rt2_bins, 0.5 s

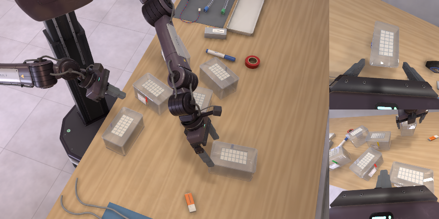R 429 30 141, 41 62 -67, 80 -60 -7, 0. L 758 188 86, 51 25 -82, 68 -71 21, 110. Camera 1125 -187 1032, -51 28 -81, 53 85 -4

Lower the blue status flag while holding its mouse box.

0 128 128 128 128 128 128 254 136 131 116 128 128 128 74
